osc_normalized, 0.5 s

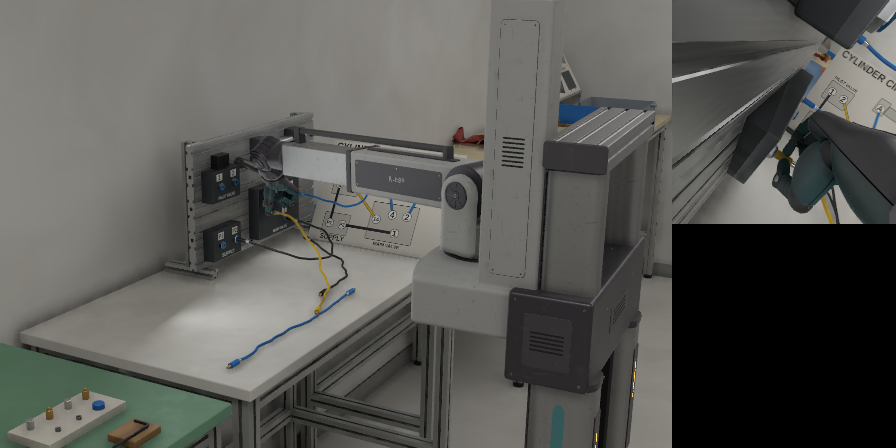R 753 -357 117, 18 0 -98, 2 -100 1, 0, tips 17 38 104, 19 57 103, 7 32 70, -8 29 63, -17 31 56. Base. Camera -565 1846 809, 44 -86 -27, -89 -46 0

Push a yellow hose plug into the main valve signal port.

[-0.040, -0.007, -0.001, 0.000, 0.000, 0.000, 1.00, 0.000, 0.000, 0.000, -0.003, 0.005, 0.008, 0.000, 0.000, 0.000, 0.000, 0.000, 0.000, 0.000, 0.000, 0.000, 0.000, 0.000, 0.000]
